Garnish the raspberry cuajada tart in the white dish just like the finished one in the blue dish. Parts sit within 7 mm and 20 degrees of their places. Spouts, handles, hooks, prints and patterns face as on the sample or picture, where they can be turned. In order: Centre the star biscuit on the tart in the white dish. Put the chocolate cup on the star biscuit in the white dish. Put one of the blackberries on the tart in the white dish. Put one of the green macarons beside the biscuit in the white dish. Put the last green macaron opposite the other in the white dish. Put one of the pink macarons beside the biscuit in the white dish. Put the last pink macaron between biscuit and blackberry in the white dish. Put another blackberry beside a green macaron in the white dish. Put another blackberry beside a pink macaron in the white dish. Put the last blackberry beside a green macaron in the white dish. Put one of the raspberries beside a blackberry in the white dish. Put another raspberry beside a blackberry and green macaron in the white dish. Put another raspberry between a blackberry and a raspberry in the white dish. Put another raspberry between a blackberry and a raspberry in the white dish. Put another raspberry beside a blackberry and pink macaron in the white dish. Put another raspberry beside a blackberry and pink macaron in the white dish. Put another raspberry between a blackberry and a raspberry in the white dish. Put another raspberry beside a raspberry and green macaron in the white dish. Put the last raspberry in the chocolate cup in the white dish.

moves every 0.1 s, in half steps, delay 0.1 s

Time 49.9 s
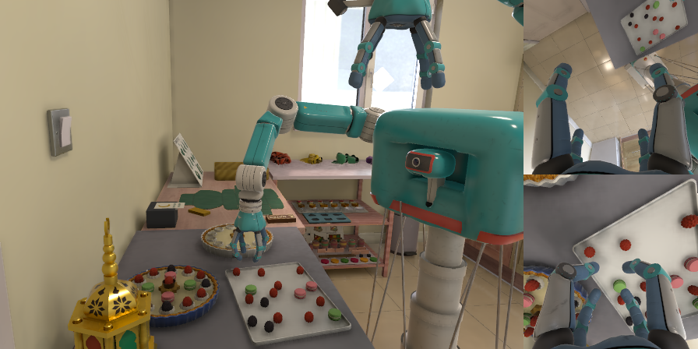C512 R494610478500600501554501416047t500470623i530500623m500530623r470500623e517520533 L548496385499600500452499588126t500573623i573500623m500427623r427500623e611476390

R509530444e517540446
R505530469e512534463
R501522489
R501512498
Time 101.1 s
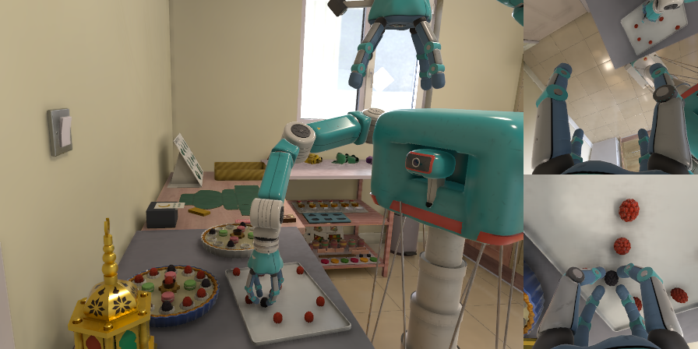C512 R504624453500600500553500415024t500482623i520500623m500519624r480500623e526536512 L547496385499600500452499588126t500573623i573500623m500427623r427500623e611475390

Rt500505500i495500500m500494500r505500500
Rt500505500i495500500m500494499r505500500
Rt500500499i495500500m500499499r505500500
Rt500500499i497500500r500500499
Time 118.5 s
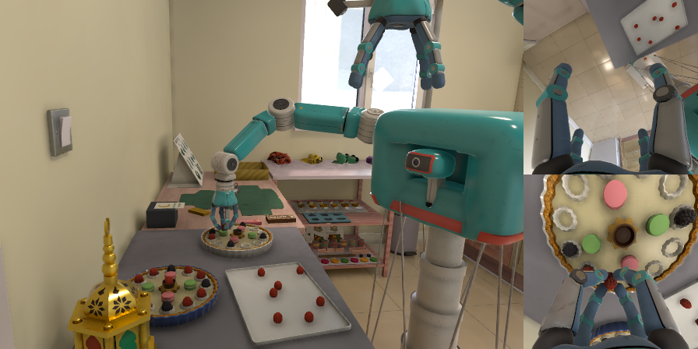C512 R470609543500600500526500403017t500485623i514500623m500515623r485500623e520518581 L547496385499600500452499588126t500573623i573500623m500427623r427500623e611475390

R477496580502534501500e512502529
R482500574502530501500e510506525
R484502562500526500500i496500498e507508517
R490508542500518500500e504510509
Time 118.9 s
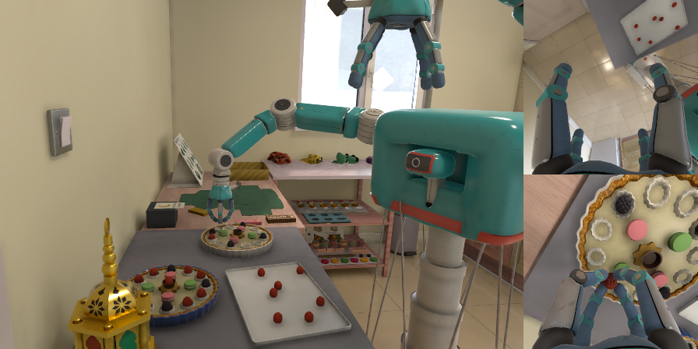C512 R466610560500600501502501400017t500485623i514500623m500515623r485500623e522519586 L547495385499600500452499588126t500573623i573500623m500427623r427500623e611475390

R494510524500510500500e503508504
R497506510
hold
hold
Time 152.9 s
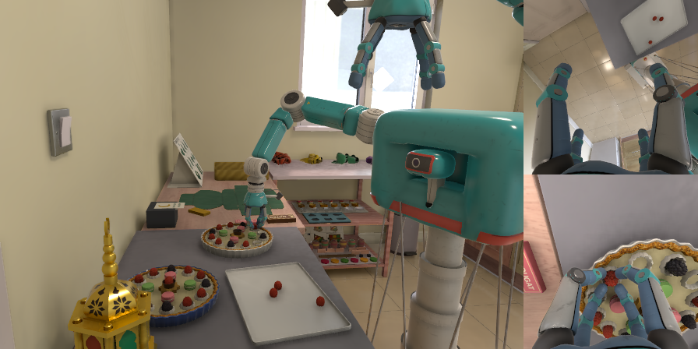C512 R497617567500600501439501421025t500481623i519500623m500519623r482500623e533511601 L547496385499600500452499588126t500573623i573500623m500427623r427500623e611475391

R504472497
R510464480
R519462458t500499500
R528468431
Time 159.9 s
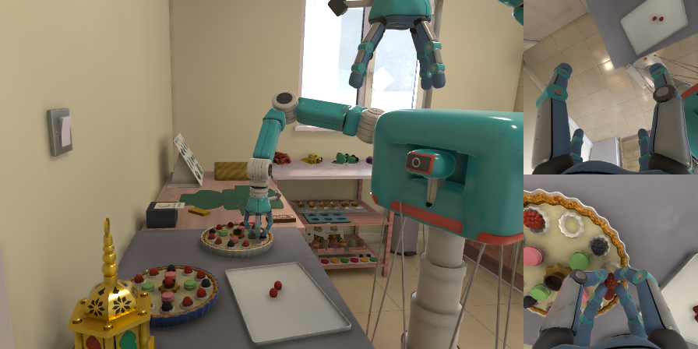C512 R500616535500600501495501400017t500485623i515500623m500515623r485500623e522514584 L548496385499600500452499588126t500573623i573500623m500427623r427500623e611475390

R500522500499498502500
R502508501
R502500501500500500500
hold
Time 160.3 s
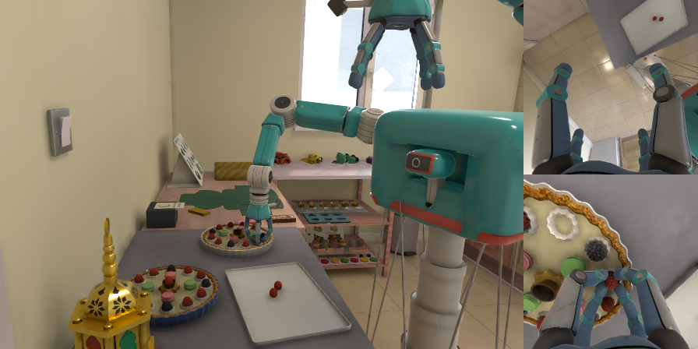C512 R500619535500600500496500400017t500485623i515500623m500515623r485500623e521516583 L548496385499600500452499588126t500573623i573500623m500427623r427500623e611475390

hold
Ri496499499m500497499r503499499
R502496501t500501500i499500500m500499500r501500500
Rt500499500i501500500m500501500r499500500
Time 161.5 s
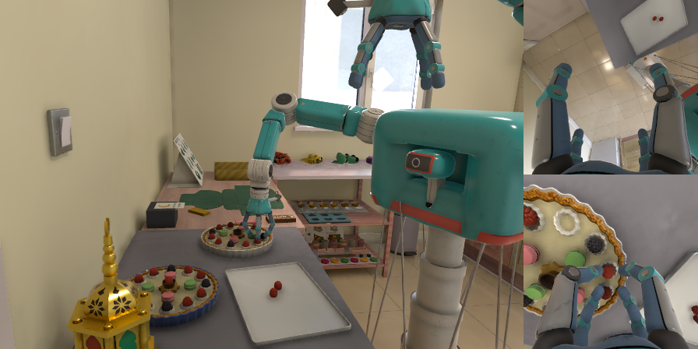C512 R500611531500600501496501400034t500476623i524500624m500524623r477500623e521512583 L548496385499600500452499588126t500573623i573500623m500427623r427500623e611475390

R521478419500496500500e481488441
R525486407500492500500
R525492403500490500500
R523494402498490499500
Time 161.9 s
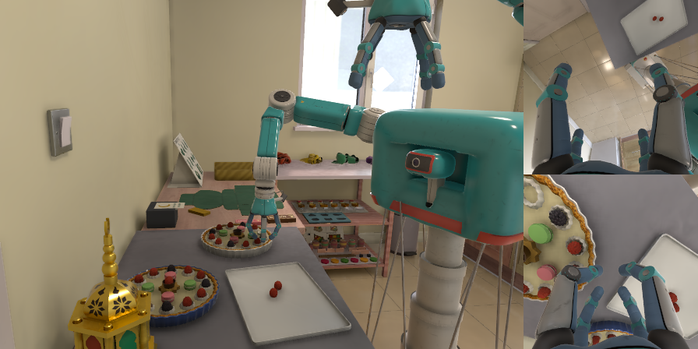C512 R505609512499600501501501400035t500476623i524500624m500524623r476500623e517512568 L547496385499600500452499588126t500573623i573500623m500427623r427500623e611475390

R526496401498490499500
R526498401500490500500e493512413
R525500403500488500500e498512407
R523506406500490500500
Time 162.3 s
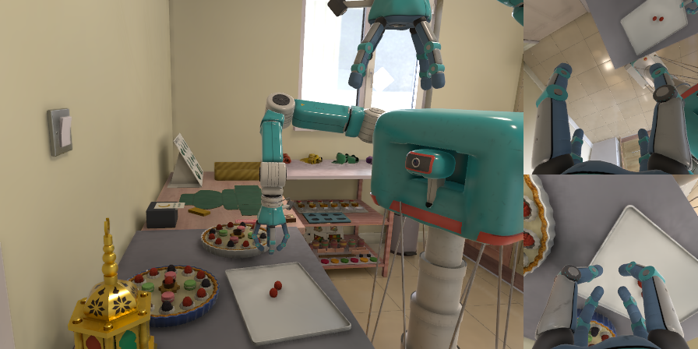C512 R509609490500600501509501400035t500476623i524500624m500524623r476500623e515515549 L547496385499600500452499588126t500573623i573500623m500427623r427500623e611475390

R522514413497494501500
R520524431497496501500
R513528453
R507526472500498500500
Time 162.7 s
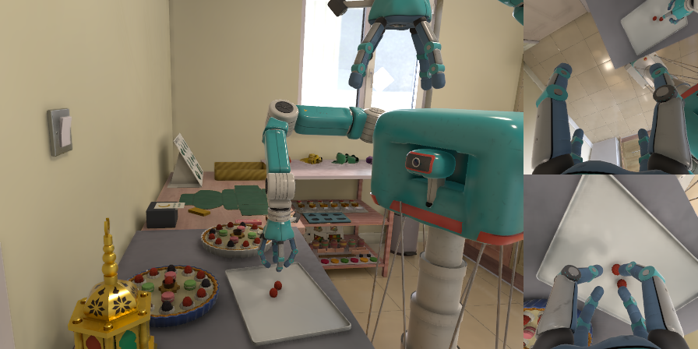C512 R513614475500600500513500401035t500476623i524500624m500524623r476500623e516521535 L547496385499600500452499588126t500573623i573500623m500427623r427500623e611475390

R505520491
R503510499
hold
hold
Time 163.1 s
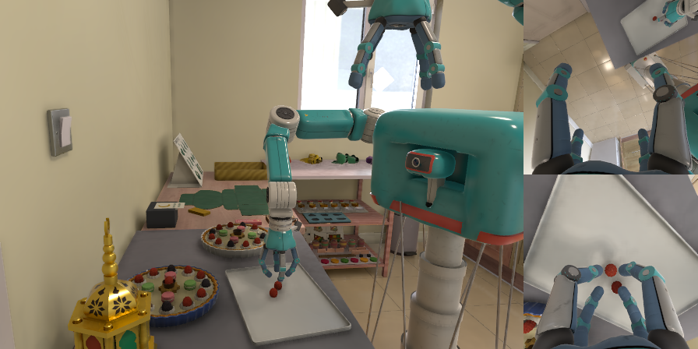C512 R513617473500600501513501401035t500476623i524500624m500524623r476500623e517524533 L547496385499600500452499588126t500573623i573500623m500427623r427500623e611475390

hold
R501516503t500505500i494500500m500494500r505500500
R501534503
R502536501t500505500i494500500r506500500e504522488
R500524500t500505500i493500500m500494500r506500500
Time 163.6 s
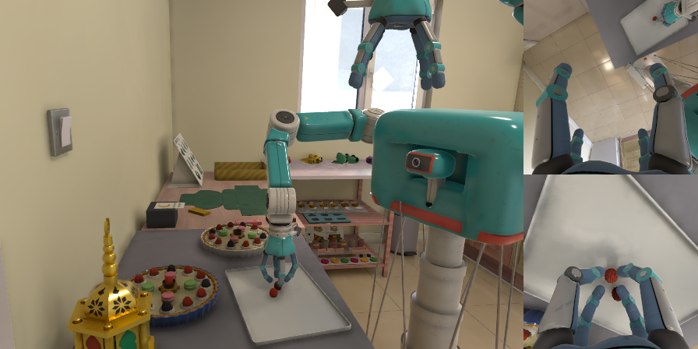C512 R513623473500600501513501401025t500481623i519500624m500519623r480500623e517527532 L547496385499600500452499588126t500573623i573500623m500427623r427500623e611475390

R502510501t500505500i494500500m500494500r506500500
Rt500505500i493500499m500494500r506500500
Rt500505500i498500499m500499499r506500499
Rt500502498i494500497m500495497r505500497
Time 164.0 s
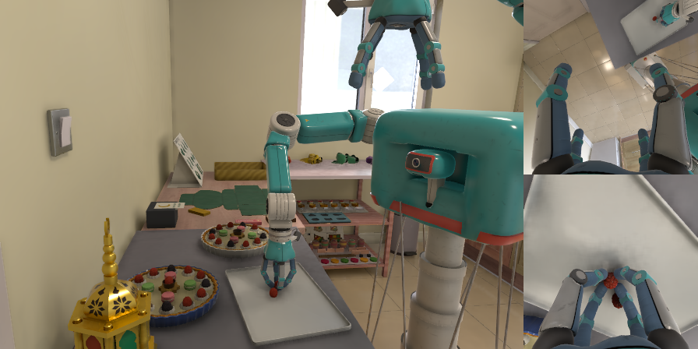C512 R513624473500600500513500401018t500485624i515500624m500516624r485500624e517528531 L547496385499600500452499588126t500573623i573500623m500427623r427500623e611475390

Rt500503497i492500496m500493496r507500496
Rt500503498m500492497r506500497
R502496501i493500497m500493498
R502492501t500503499m500494498r505500498
R500482500
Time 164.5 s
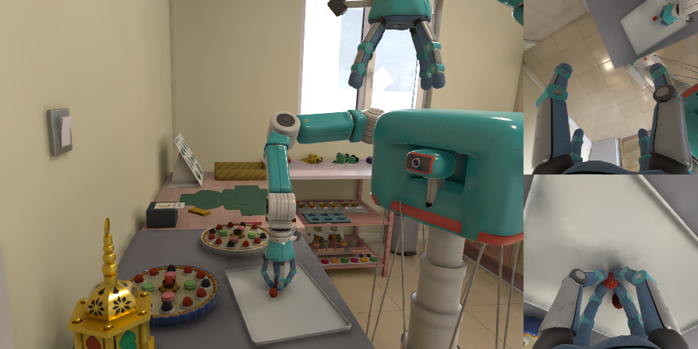C512 R513624473500600501513501401017t500485623i515500623m500515624r485500623e517528532 L547496385499600500452499588126t500573623i573500623m500427623r427500623e611475390

R501472503
R499456515
R497444532500502500500
R493448562500506500500
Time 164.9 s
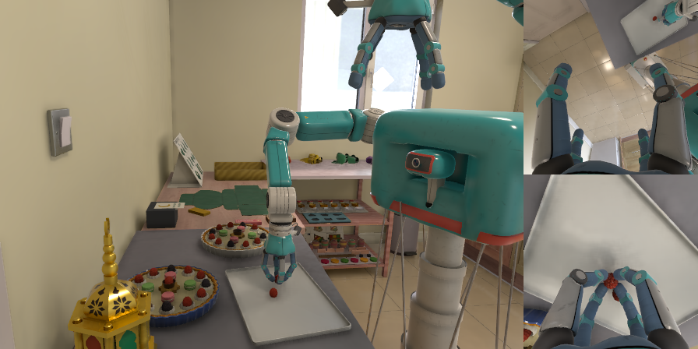C512 R513617475500600500513500401017t500485623i514500623m500515624r485500623e516522536 L547496385499600501452499588126t500573623i573500623m500427623r427500623e611475390

R490458589500510500500e490454580
R488472606500514500500e495458592
R486482610500518500500e501470595
R488490611500520500500e507480600
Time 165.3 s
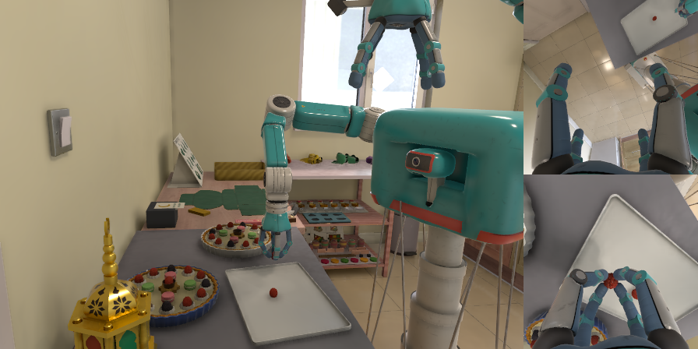C512 R511610495500600500504500400016t500485623i514500623m500515624r485500623e515513556 L548496385499600501452499588126t500573623i573500623m500427623r427500623e611475390

R486494610500522500500e513482597
R487498613501524498500e520486598
R486496610501524498500e526488594
R485498612502522501500e532486591
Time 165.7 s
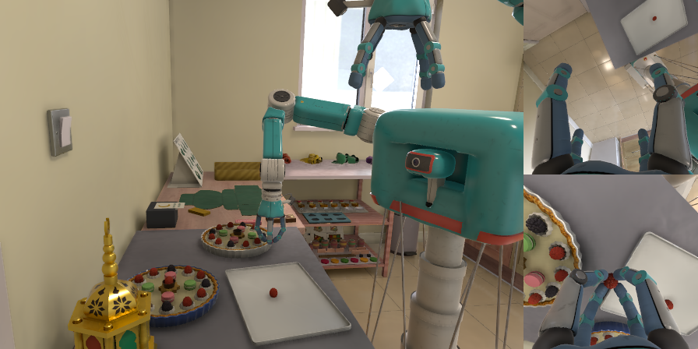C512 R508609519500600500487500401016t500485623i514500623m500515623r485500623e520510577 L547496385500600500452499588126t500573623i573500623m500427623r427500623e611475390

R486498610502520501500
R486496610500516500500
R487498604500514500500
R490502589
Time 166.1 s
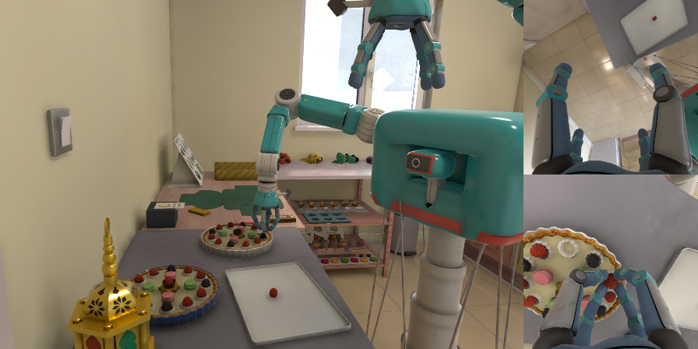C512 R505609546500600500472500404016t500486623i514500623m500515623r485500623e529509595 L548495385499600500452499588126t500573623i573500623m500427623r427500623e611475391

R492504572502504501500
R495508549
R497510528500502500500
R498506513
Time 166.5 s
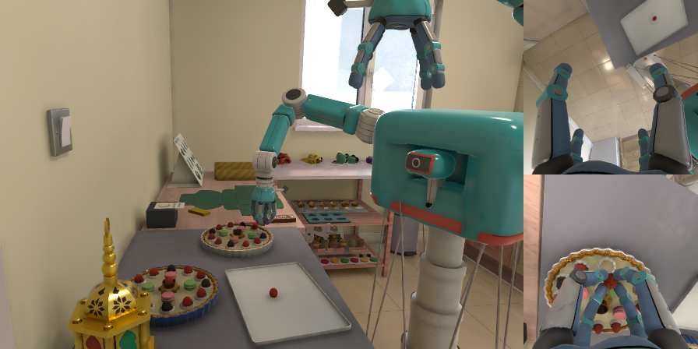C512 R504611557500600501470501404016t500486623i514500623m500515623r485500623e533509601 L548496385499600500452499588126t500573623i573500623m500427623r427500623e611475391

hold
hold
hold
Ri495500498m500494497r506500497
hold
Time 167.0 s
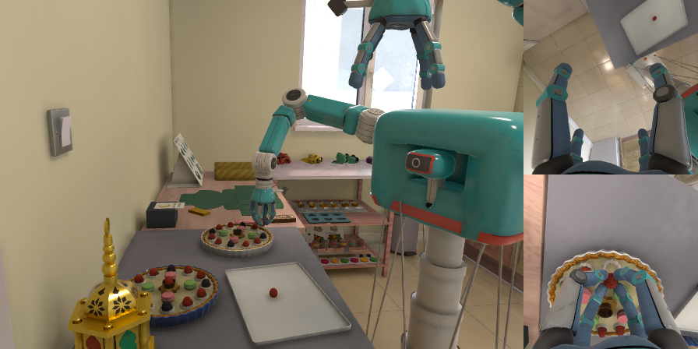C512 R504612558500600501470501405016t500486623i514500623m500515623r485500623e533509601 L548496385499600500452499588126t500573623i573500623m500427623r427500623e611475391

R501498498
hold
hold
hold
R502516501
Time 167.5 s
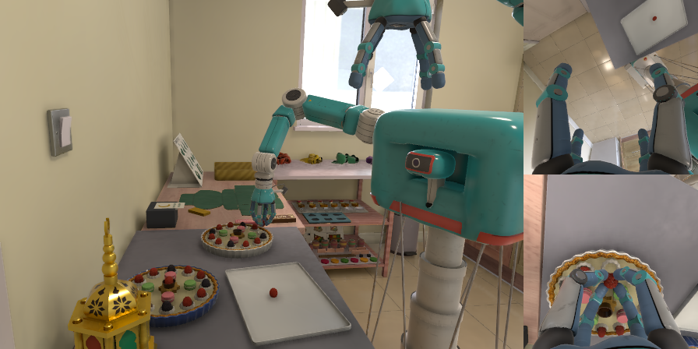C512 R503612557500600501470501405016t500485623i515500624m500515623r486500623e533509601 L548496385499600500452499588126t500573623i573500623m500427623r427500623e611475391

R502534501e481512479
R500532500
R501520498
R502510501
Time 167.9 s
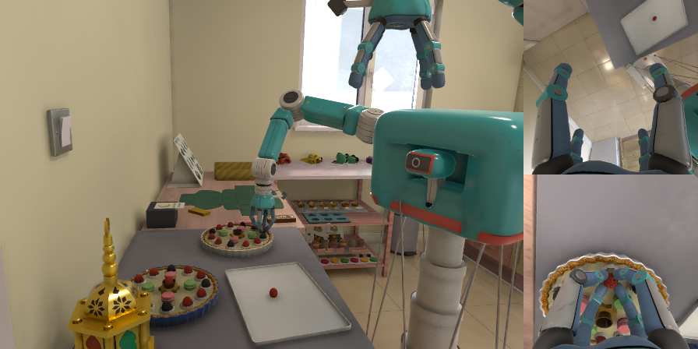C512 R503618557500600501470501405016t500486623i514500624m500515623r486500623e530512598 L547496385500600500452499588126t500573623i573500623m500427623r427500623e611475390

hold
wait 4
R501498503
hold
hold
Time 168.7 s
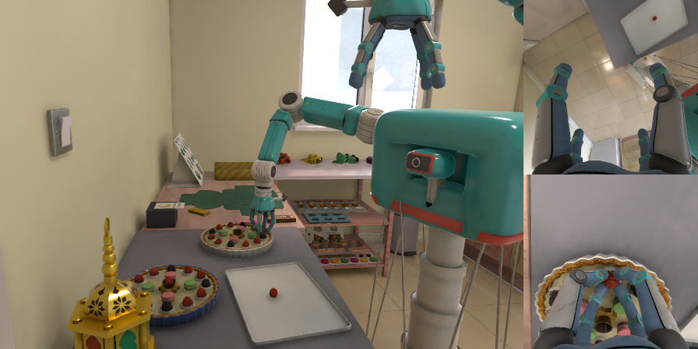C512 R503619557500600501470501405016t500486623i515500624m500515623r486500623e530512598 L548496385499600500452499588126t500573623i573500623m500427623r427500623e611475390

hold
Rt500501499i497500499m500497499r502500499
R501496503t500499500i499500500m500499500r501500500
Rt500498500i502500500m500502500r498500500
Rt500497500i503500500m500503500r497500500
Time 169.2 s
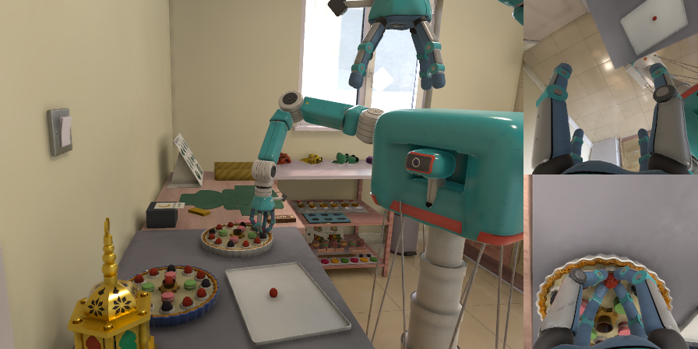C512 R503619558500600501470501405018t500484623i516500624m500516623r485500623e530512598 L548496385499600500452499588126t500573623i573500623m500427623r427500623e611475390

R501494498t500496500i504500500m500504500r496500500
R501488498t500493500i509500500m500508500r492500500
R502480501i507500499
R501474498m500505500
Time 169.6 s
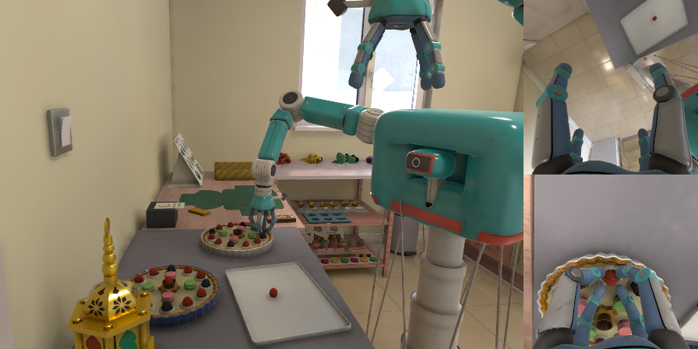C512 R503617557500600501470501405031t500478623i522500624m500522623r479500623e531511599 L547496385499600500452499588126t500573623i573500623m500427623r427500623e611475390

R503466481t500498500
R506460458
R508468428
R509480408
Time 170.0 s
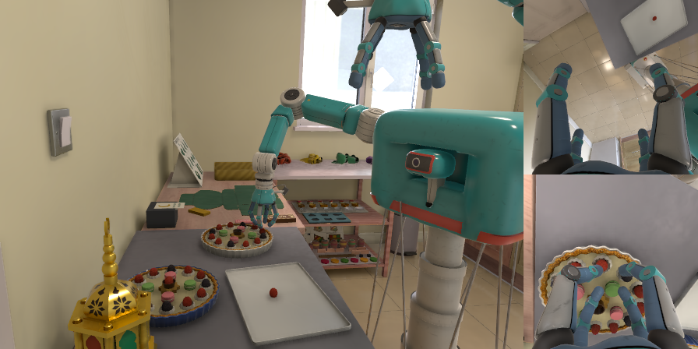C512 R504610549500600501470501405035t500476623i524500623m500524623r476500623e530509596 L548496385499600500452499588126t500573623i573500623m500427623r427500623e611475390

R511488395e456500423
R510492393
R510496393
R510498393
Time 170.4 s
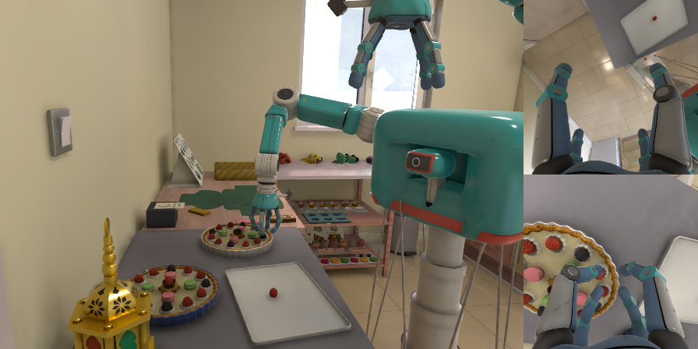C512 R506609525500600501470501405035t500476623i524500623m500524623r476500623e520510579 L548496385499600500452499588126t500573623i573500623m500427623r427500623e612475390

R511498391
R511496391e480510404
R512496394e486510405
R510496393e492514406
